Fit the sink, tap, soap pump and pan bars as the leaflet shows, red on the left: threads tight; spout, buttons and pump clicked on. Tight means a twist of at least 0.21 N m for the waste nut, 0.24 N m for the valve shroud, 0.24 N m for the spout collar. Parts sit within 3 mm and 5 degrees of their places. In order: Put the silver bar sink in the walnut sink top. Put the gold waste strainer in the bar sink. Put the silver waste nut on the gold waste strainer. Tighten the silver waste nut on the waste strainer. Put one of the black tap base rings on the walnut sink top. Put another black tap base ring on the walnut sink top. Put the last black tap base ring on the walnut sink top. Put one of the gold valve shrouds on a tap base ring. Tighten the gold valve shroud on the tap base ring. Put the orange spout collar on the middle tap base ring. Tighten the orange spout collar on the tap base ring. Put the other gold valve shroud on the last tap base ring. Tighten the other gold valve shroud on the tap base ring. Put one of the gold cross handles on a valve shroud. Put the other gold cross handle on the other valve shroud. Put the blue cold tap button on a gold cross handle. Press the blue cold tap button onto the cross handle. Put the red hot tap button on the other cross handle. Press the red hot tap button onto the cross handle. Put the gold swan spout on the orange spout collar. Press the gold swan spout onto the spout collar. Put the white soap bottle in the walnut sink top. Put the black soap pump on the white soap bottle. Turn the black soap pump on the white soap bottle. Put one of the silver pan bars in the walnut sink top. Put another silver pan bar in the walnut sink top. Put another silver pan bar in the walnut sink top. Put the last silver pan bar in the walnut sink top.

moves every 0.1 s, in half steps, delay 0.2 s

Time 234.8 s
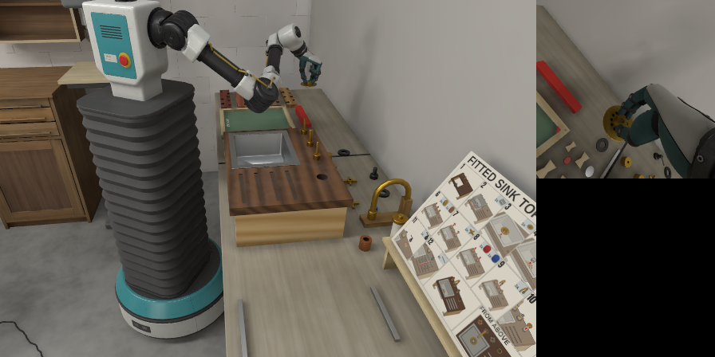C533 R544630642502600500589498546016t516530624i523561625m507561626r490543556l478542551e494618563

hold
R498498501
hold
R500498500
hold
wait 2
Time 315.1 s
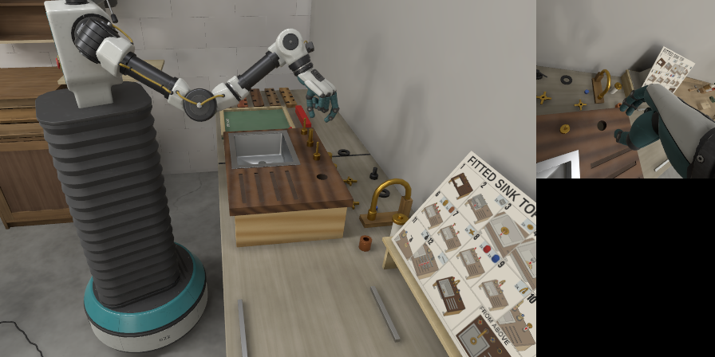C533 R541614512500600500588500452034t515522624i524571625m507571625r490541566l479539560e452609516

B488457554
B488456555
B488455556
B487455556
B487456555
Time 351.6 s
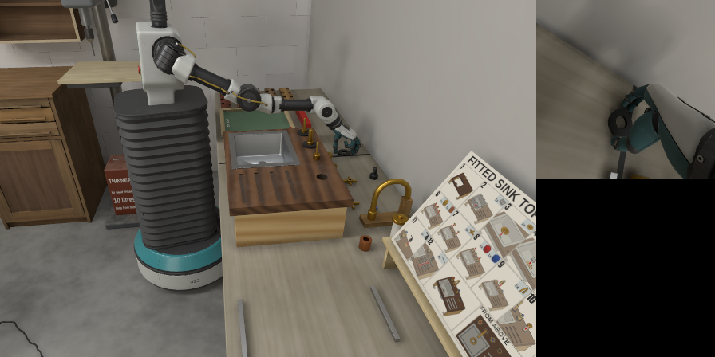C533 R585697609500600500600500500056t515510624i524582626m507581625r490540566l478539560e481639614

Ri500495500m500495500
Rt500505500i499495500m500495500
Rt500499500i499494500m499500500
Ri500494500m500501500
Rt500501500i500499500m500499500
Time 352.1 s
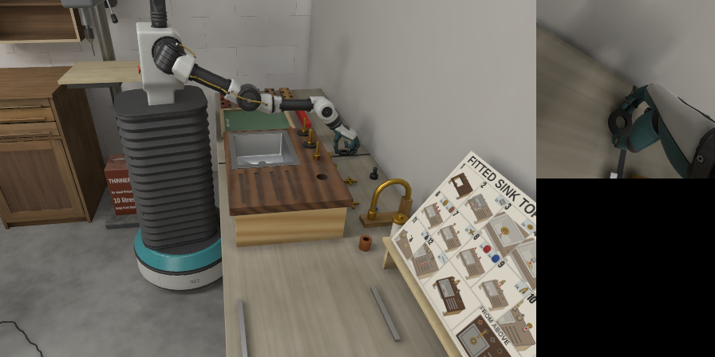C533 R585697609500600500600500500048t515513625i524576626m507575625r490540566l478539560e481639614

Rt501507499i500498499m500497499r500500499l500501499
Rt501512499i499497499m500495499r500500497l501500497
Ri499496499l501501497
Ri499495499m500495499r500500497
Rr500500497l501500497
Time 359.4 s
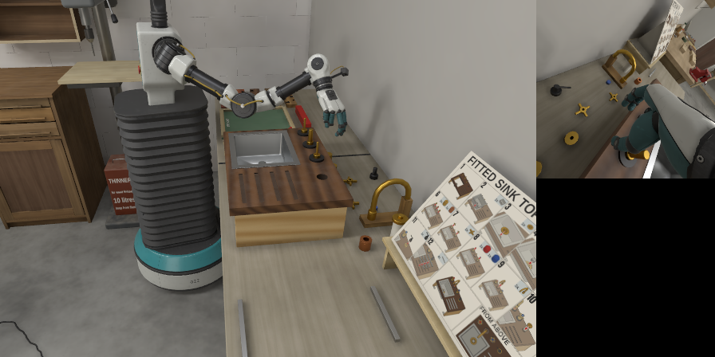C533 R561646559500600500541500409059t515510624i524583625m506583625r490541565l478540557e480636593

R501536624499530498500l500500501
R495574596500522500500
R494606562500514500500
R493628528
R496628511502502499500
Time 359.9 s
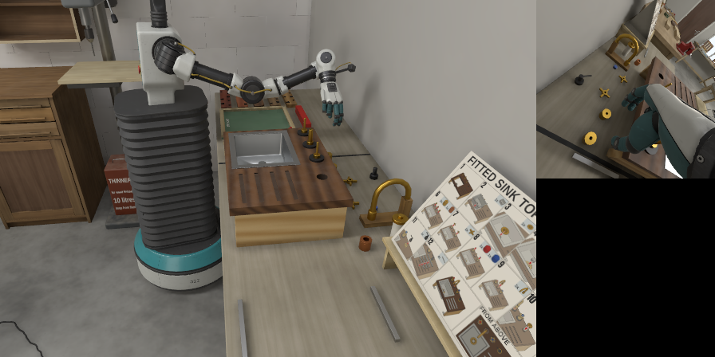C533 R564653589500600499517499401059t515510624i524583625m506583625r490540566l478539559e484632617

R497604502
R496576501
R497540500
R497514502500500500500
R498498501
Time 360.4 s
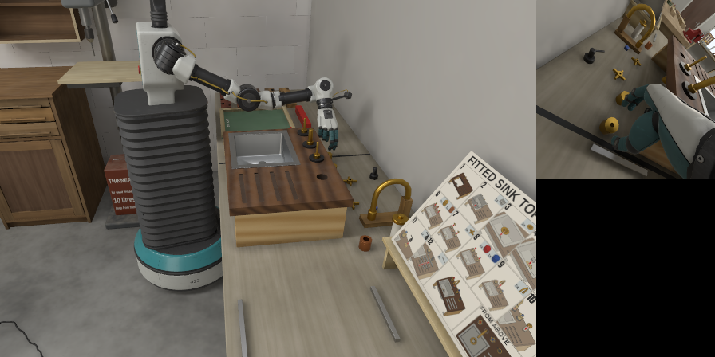C533 R564681593500600500514500401059t515510624i524583625m506583625r490540566l478539559e480641619

hold
hold
hold
Rt500503500i500498500m500498500
Rt500505500i500495500m500495500
Rt500505500
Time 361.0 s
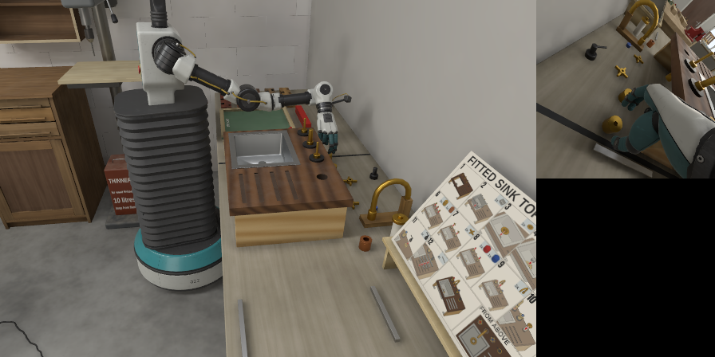C533 R564683593500600500514500401059t515510624i524583625m506583625r490540566l478539559e479641619

Rt500501500i500499500m500499500
Rt500506500i500498500m500498500r500501499l500500499
Rt500499500i500499500m500499500r500500501l500500501
Rt500504500i500497500m500497500r500501500l501500500
Rt500499500i500499500m500499500r500500501l501500501
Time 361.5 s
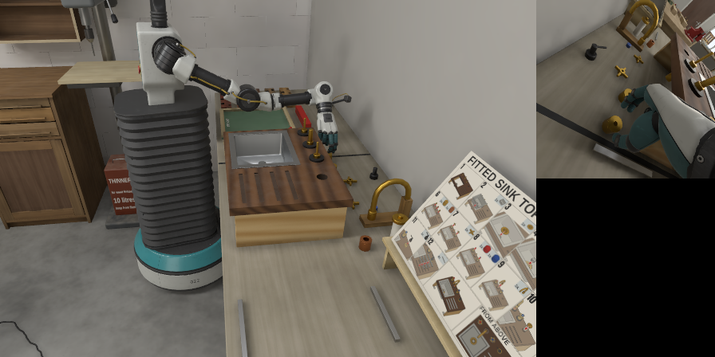C533 R564683593500600500514500401047t515516624i524579625m506579625r490540565l478539559e479641619

Rt500501500
R496510501
R496530501
R496542501
R497538502
R497530502
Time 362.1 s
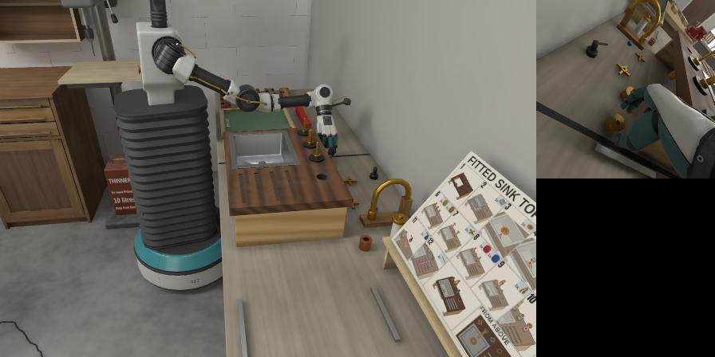C533 R564686593500600500514500401045t515517624i524577625m506577625r490540566l479539560e479641619

R497524502
R496514501
hold
hold
hold
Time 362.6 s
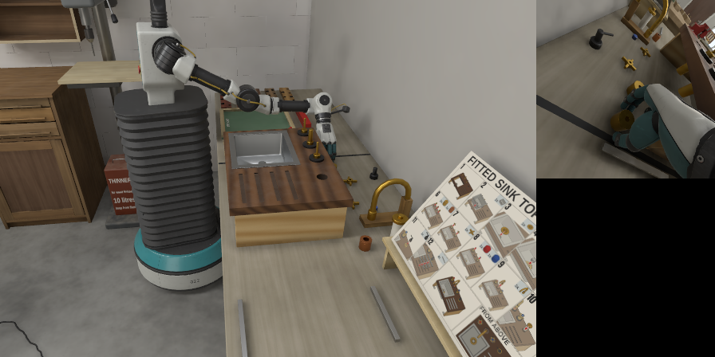C533 R564695593500600500514500401045t515517624i524577625m506577625r490540566l479539560e479641619

Rt500505500i500495500m500495500
hold
Ri500495500m500495500
Rt500504500i500495500m500495500
Rt500504500i500495500m500495500
Rt500504500i500495500m500495500
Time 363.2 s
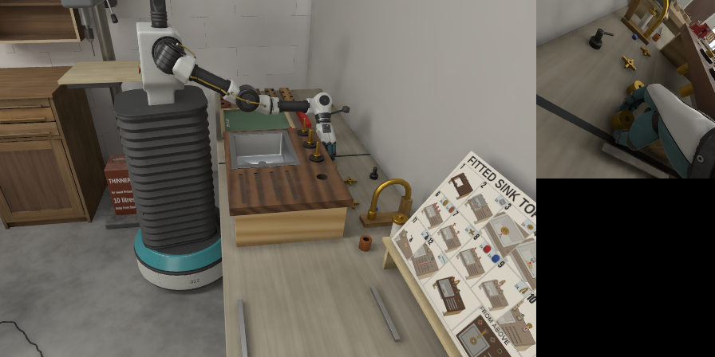C533 R564695593500600500514500401035t515521624i524572625m506572625r490540566l479539560e479641619

Rt500501500i500499500m500499500
Rt501509498i499496499m500496499r500500498l500500499
Rt501518495i499492497m500493497r500500497l500500497
Rt502522494i499489497m500490496
Rr500500497l501500497
Rt502521494i498488497m499490496r500500497
Rr500500497l500500498
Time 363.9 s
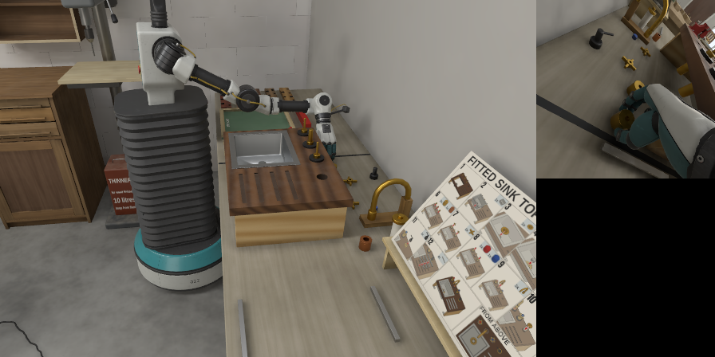C533 R564695593500600500514500401029t515524624i524568625m507568625r490540564l479539557e479641619

Ri498489497r500500497l500500498
hold
Rm500490497r500501497l500501498
R497484502
R497472502500498500500
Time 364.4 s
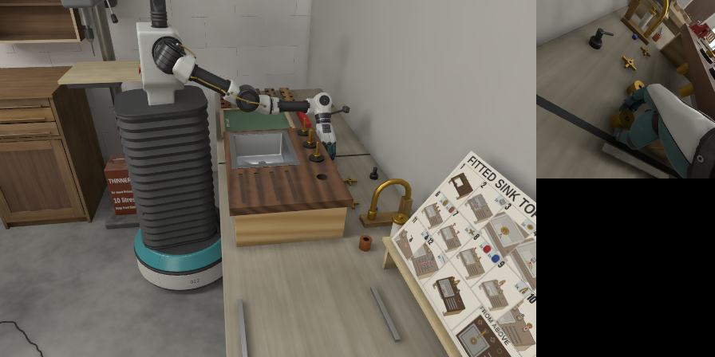C533 R564695593500600500514500401028t515524624i524568625m506568625r491540559l479540554e479641619

R494454505500486500500t501521494r499501498l500501498
R490440510500470500500
R484428515500454500500
R480422520500442497500r500502499
R480418523500434497500
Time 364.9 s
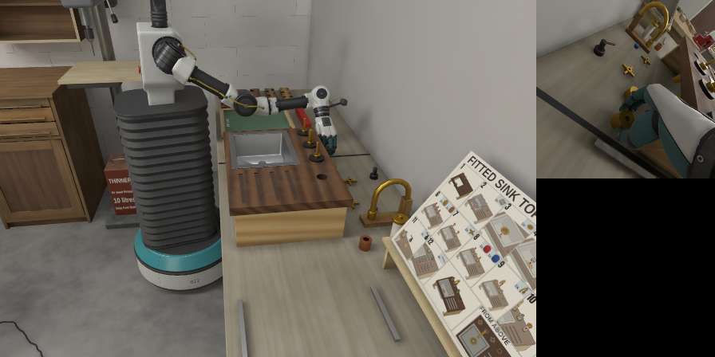C533 R563686594500600500527500404028t515524624i524568625m506568625r490541556l478541551e476646618

R479414526500430500500
R479412526500428500500
R479410526500426500500
R478410524502426499500
R478410524502426499500
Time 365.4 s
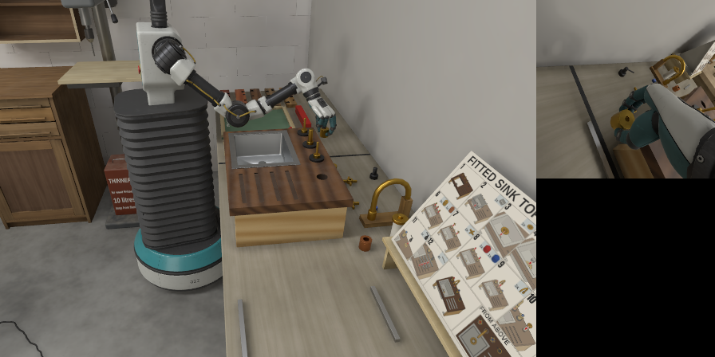C533 R558667600501600501575500433028t515524624i524568625m506568625r490543556l478541551e469656613

R478414524500428500500
R479416526499432498500
R481428522502442499500
R486444515502456499500
R492464509500472500500
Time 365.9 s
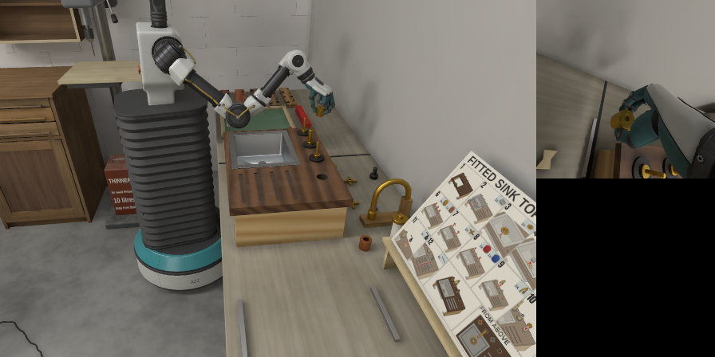C533 R554646605501600501599499488028t515524624i524568625m506568625r490543556l478541551e471653604

R496480505
hold
R497496502
hold
hold
hold
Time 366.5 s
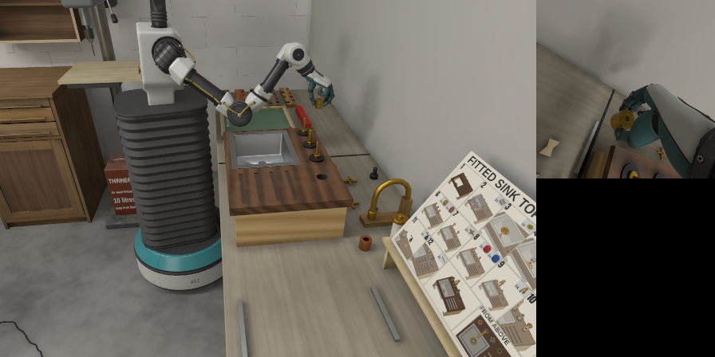C533 R552641607501600501600499505028t515524624i524568625m506568625r490543556l478541551e473650600

hold
hold
R497496502
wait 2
R496492501
R496480501e499484496
R497464500502500499500e498466497
R498446501e499450498
R497440502e501444502
R497444502e500446503
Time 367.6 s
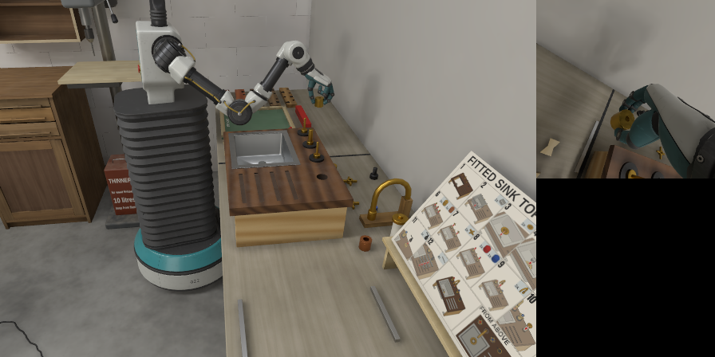C533 R552639607501600501600499505028t515524624i524568625m506568625r490543556l478541551e473647599

R497450502e496450501
R498456501e494452499
R498454501e494452499
R497454502e496452498
R497454502e496452498
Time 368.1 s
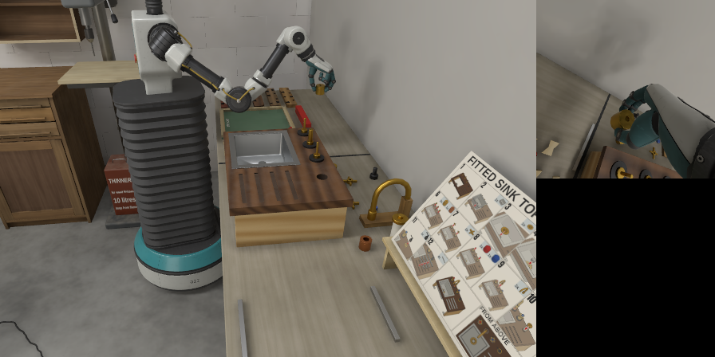C533 R552625607501600502600499505028t515524624i524568625m506568625r490543556l478541551e473634600

R497456502e496452498
R498454501e496452498
R498452501e498452497
R497454502e498454497
R497464502e494460495
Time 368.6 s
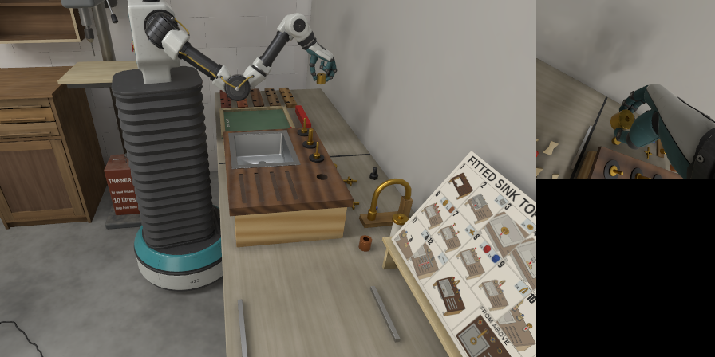C533 R552615607501600502600499505028t515524624i524568625m506568625r490543556l478541551e472623601

R496480501e494476495
hold
hold
R498496501500500500500
hold
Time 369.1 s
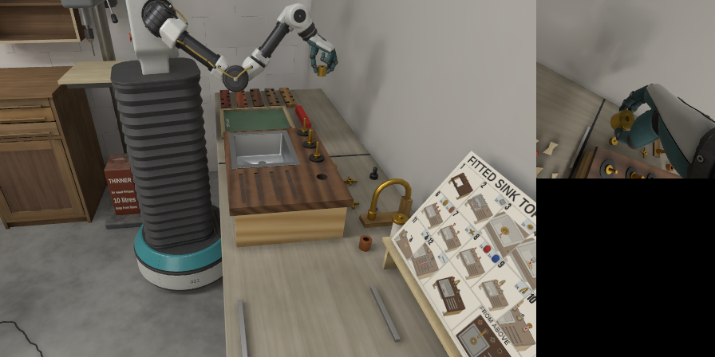C533 R552609607501600502600499505028t515524624i524568625m506568625r490543556l478541551e470615600

R497492502
B500499500
B498495500
B494488500
B490480501
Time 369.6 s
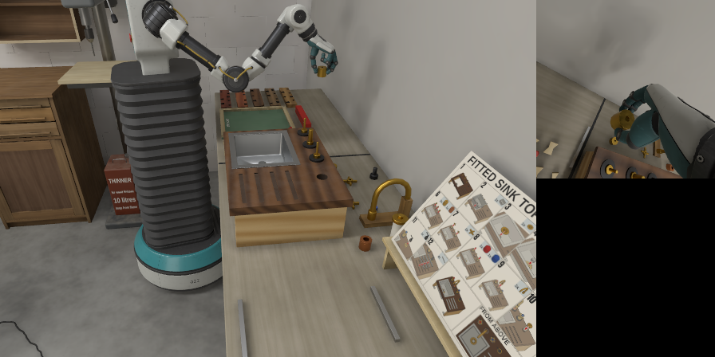C533 R552609607501600502600499505028t515524624i524568625m506568625r490543556l478541551e470615600

R494494492500500500500 B487473501
B485468500
B484465500
B483463501
B483463501
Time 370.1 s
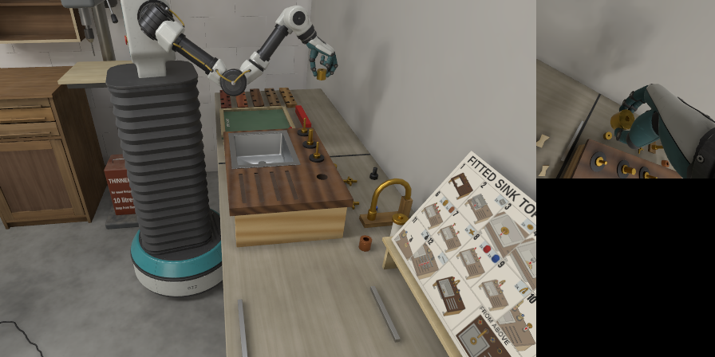C533 R550609594501600501600499505028t515524624i524568625m506568625r490543556l478541551e469615587

B483464501
B485468500
B487472500
B490478500
B494486501
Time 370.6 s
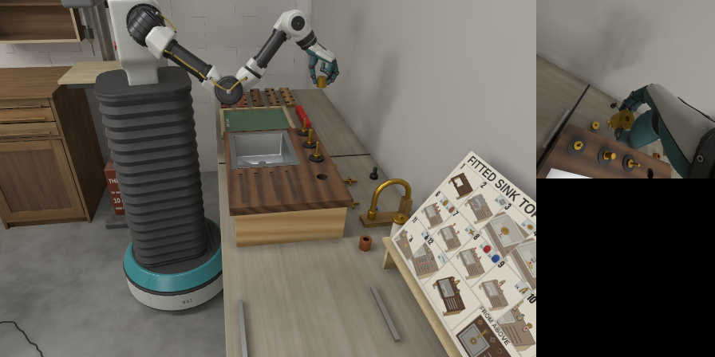C533 R548609574501600502600499505028t515524624i524568625m506568625r490543556l478541551e466615568

B497494500
hold
hold
hold
hold
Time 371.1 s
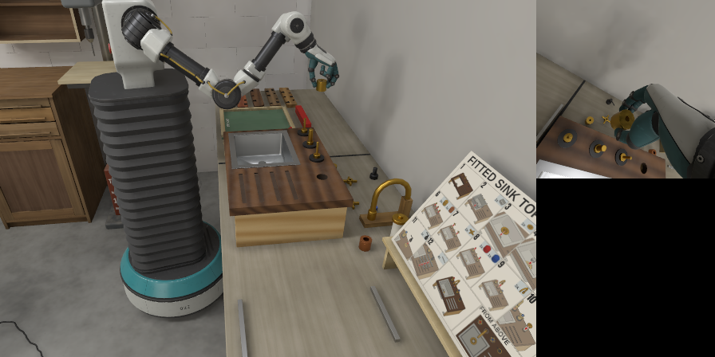C533 R547609567501600502600499505028t515524624i524568625m506568625r490543556l478541551e466615561

hold
hold
Rm500489495
hold
hold
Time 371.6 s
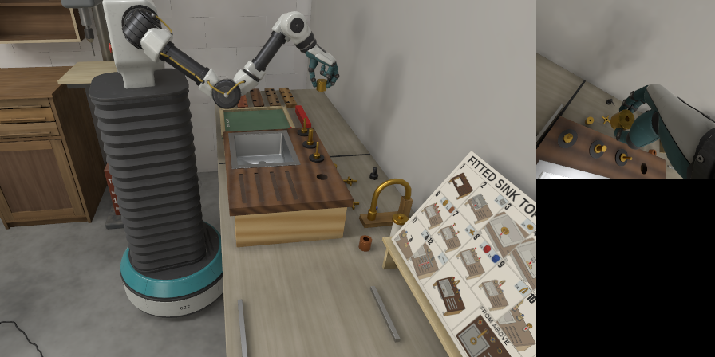C533 R547609566501600502600499505028t515524624i524568625m506568625r490543556l478541551e466615560

hold
R494504505500486500500
R488516511500468500500
R483528518500448500500
R481536522500434497500
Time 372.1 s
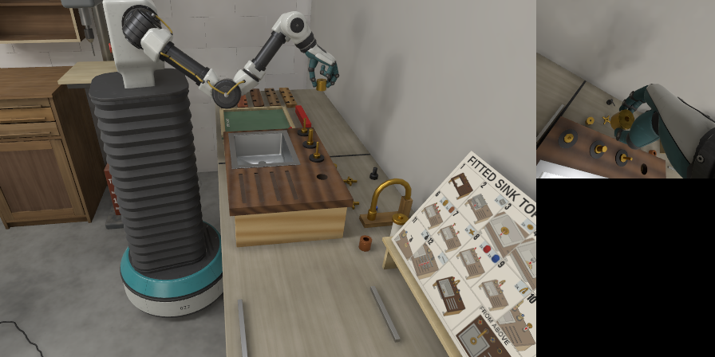C533 R547609567501600502600499508028t515524624i524568625m506567625r490543556l478541551e465615560

R478542524502426499500
R477542525502424499500
R478542527502422499500
R478544527502422499500
R479544526502422499500
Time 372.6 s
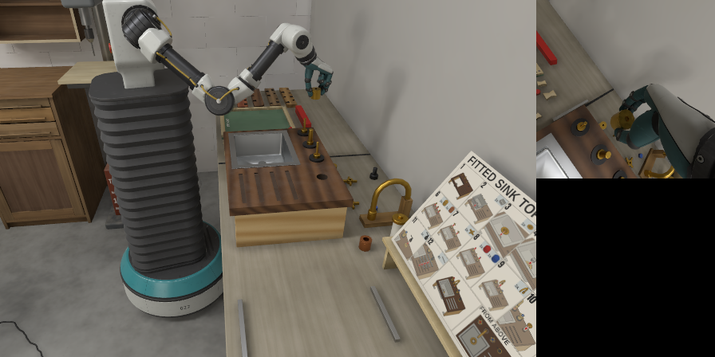C533 R543619572500600502582499558028t515524624i524568625m507567625r490543556l478541551e461618549

R479544526502424499500
R479542526502424499500
R479544526502428499500
R484552519499448498500
R490564513497470500500
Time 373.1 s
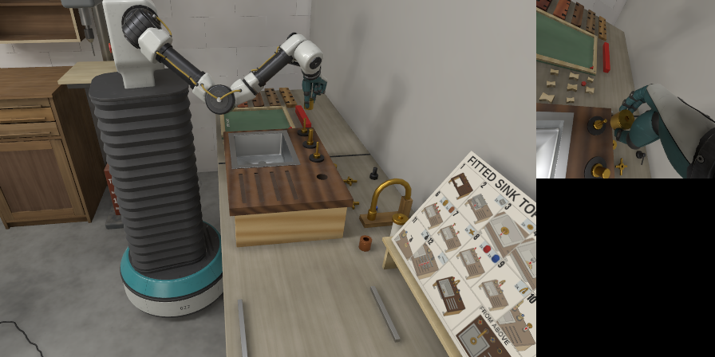C533 R538631578499600502529498596028t515524624i524568625m507567625r490543556l478541551e462616549

R494562505
R496550501497498500500
R497526500
hold
R497496502
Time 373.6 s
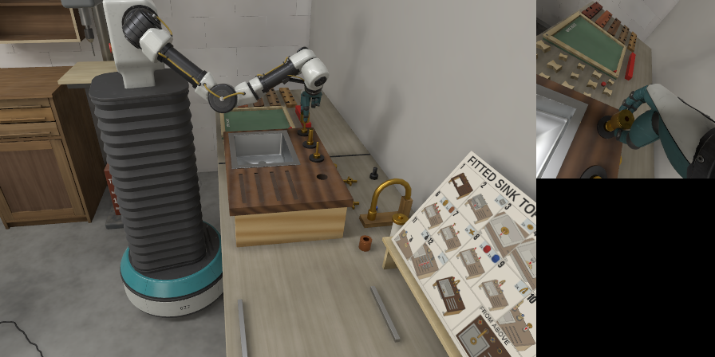C533 R536646580499600501504499600028t515524624i524568625m507567625r490543556l478541551e463617554

hold
hold
R498498501
R498502501
R497506502498498501500
R497508502
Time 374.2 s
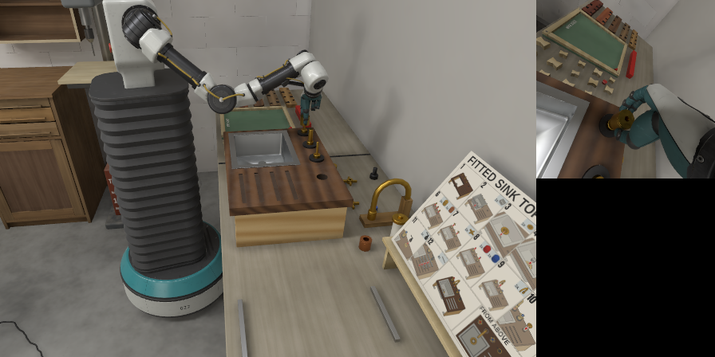C533 R537648580499600501504499600028t515524624i524568625m507567625r490543556l478541551e462618555

R497508502
R498508501
R496508501
R496506501
R496506501m499490497
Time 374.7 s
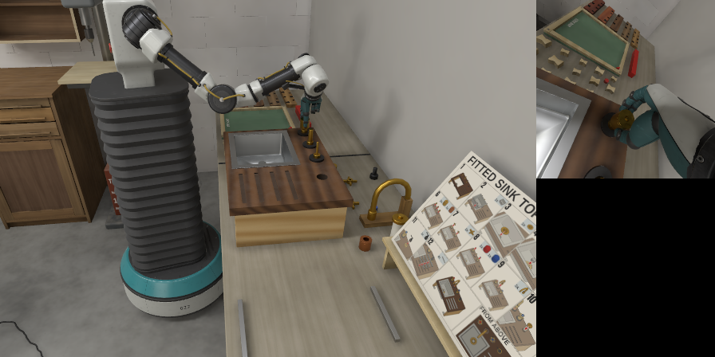C533 R537650580499600500503500600028t515524624i524568625m507567625r490543556l478541551e462618556

R498506501
R498508501
R498508501
R497506502
R497496502
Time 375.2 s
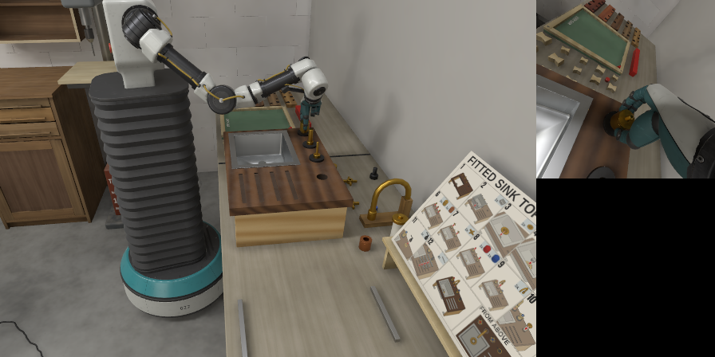C533 R537654580499600500503500600028t515524624i524568625m506567625r490543556l478541551e462619556

hold
R498496501
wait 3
R498496501499502498500
R498496501500508500500
R497496502500522500500
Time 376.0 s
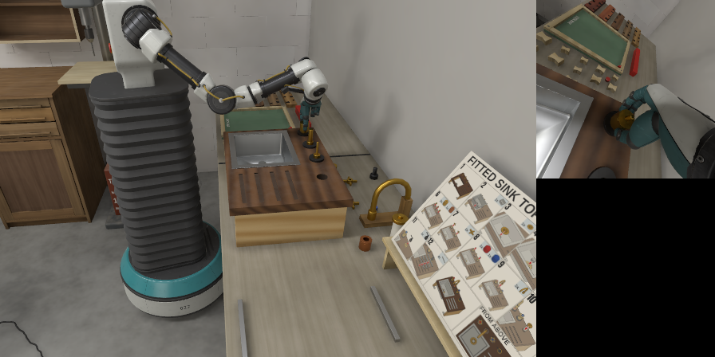C533 R536654580499600500503500600028t515524624i524568625m506567625r490543556l478541551e462619556

R498496501500540500500
R498498501499568498500
R497498502499592498500
R497496502499606498500
R497496502499608498500t501520495i499490498
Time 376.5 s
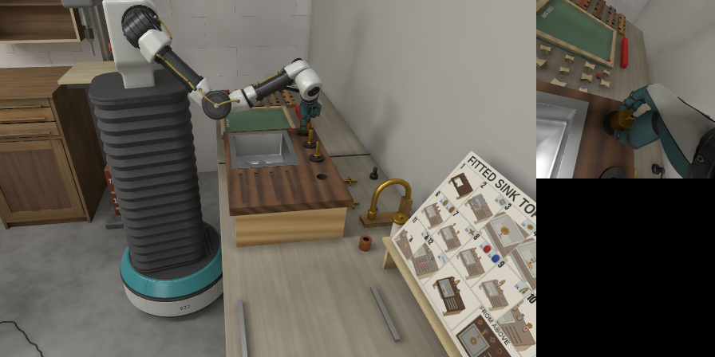C533 R537654580499600500529501596028t515524624i524568625m506567625r490543556l478541551e456624553

R498498501500608500500
R500498503500610500500
R500496503497610500500
R497496502496610501500
R498498501497610502500
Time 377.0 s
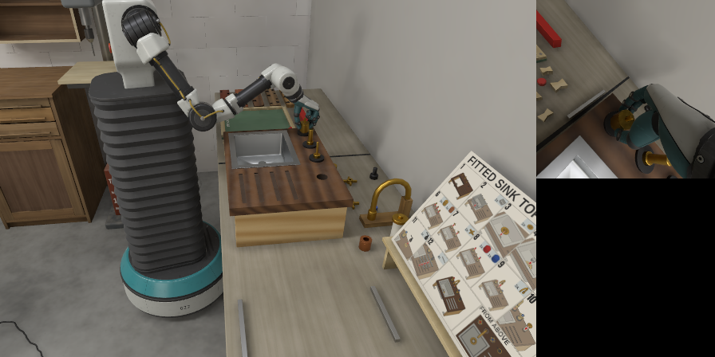C533 R536654580499600501593501536028t514524624i524567625m506567625r490543556l478541551e442636560

R498498501498610501500
R497496502497610500500
R497496502496610501500
R498498501497610502500
R500496503498610501500
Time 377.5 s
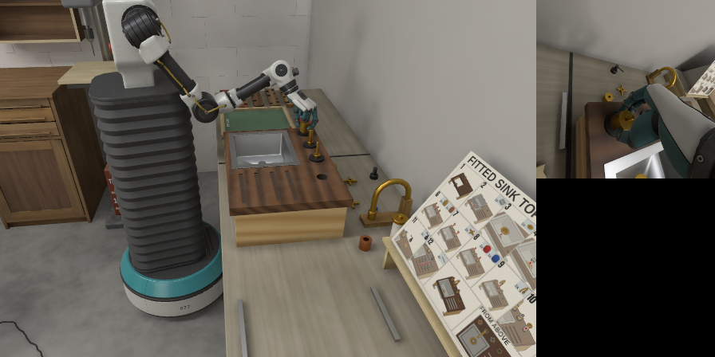C533 R536654580500600501584501446028t514524624i524567625m506567625r490543556l478541551e442636583

R497496502498610501500t504521494m500491496
R497496502498604501500
R497496502498568501500
R497496502498530501500
hold
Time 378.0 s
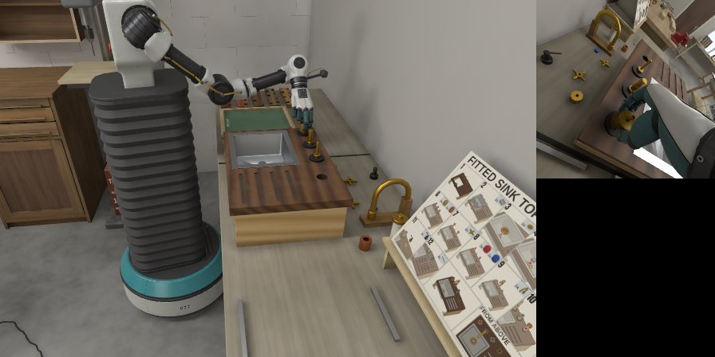C533 R536654580500600500508500400028t513524624i524567625m506568625r490543556l478541551e457621593

hold
hold
R498496501501498502500t502510498i499495499m500495498
R497496502500492500500t499500500i500499500m500499500
R497496502500478500500t500498500i500502500m500502500
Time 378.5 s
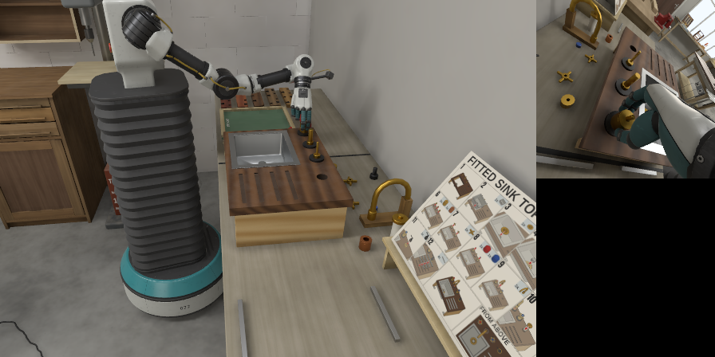C533 R536654580499600499495499400028t514524624i524567626m506568625r490543556l478541551e459618593

R497496502502460499500t500497500i500504500m500504500
R497498502503432500500
R496498501500410500500
R496498501500394500500i500501500r500499502l501498502
R497496500500392500500t501500500r500498506l500498505
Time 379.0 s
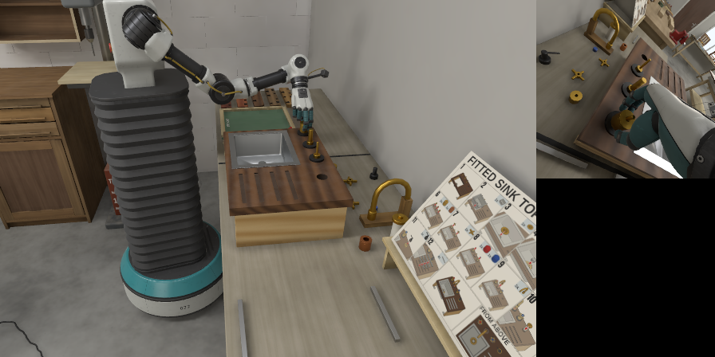C533 R537654580499600501522501402035t514521624i524571626m506572625r490543556l478541551e454624592

R497496500500392500500r500498504l500499504
R497496500502390499500r500497504l500500503
R498496501502390499500r500498504
R498496501502390499500l500500502
R498496501500390500500t501501500
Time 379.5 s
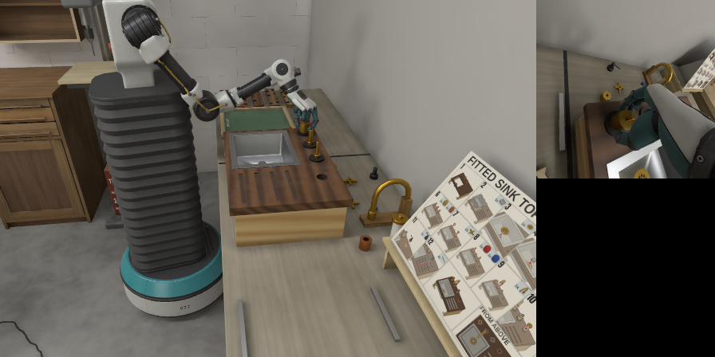C533 R536654580499600500590501457037t514521624i524572626m506573625r490540561l478540555e442636581

R497496502501390502500r500501502l500500502
R497498502503390500500
R496498501503390500500l501500502
R497496500503392500500
R500494500501392502500r500500501
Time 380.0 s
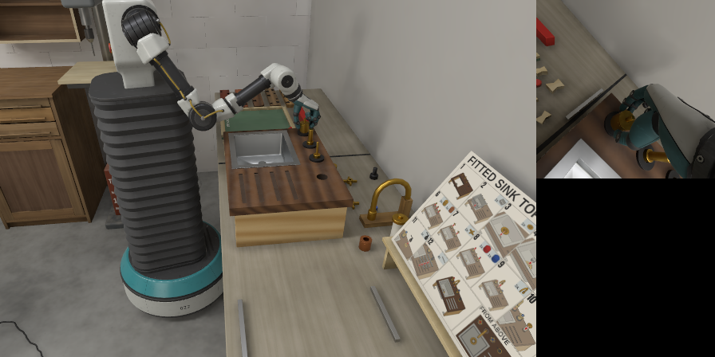C533 R536654581499600499588501548036t515521624i524572626m506573625r490540565l478540558e444635559

R500496500501392502500
R498496501501398502500
R497494502503432500500
R497494502503470500500
R494496499
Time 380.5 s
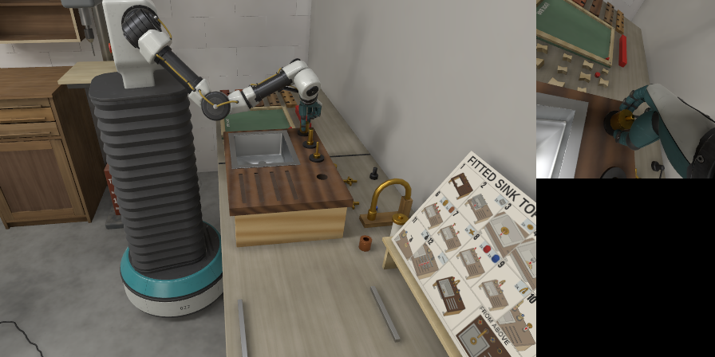C533 R537654580499600499517501599036t515521624i524572626m506573625r490540566l479540559e459622554

Rt499501500
hold
hold
Rt500505500i499493500m500494500
R498498501500506500500m500490500
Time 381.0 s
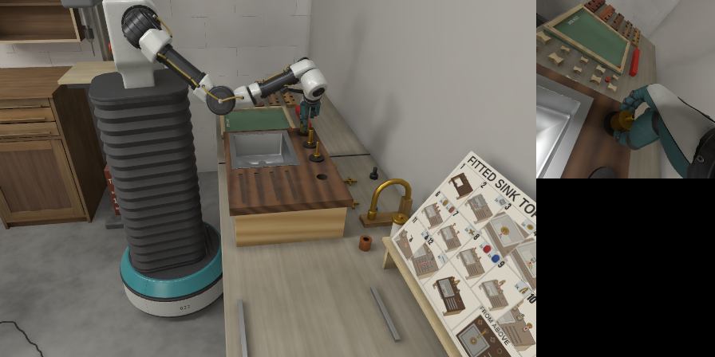C533 R536654580499600500504500600036t515522624i524572626m506573625r490540566l479540559e461619555

R498496501500520500500t500500499i500493500m500495500
R498496501497540500500t500505499i500496499m500499499
R497498500497568500500t501514497i499494498m500497498r500501498l500500498
R497498500497592500500t502521495i498491497m500493497r500500497
R497498500500606500500t503522495i498489497m500491497r500500497l501500497
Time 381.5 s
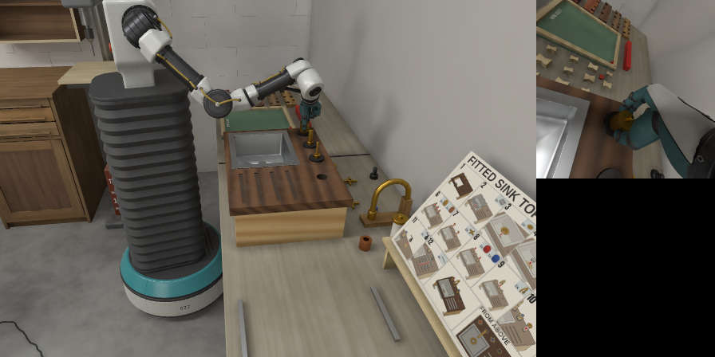C533 R536654580499600499522501598030t514522624i524567626m506568625r490540566l479540559e459622554

R497496502500608500500t503520495r500500497
R498496504499608498500r500500497l501500498
R498498504499608498500r500500497l500500498
R500496503499610498500r500500497l500500498
R498496501497610500500
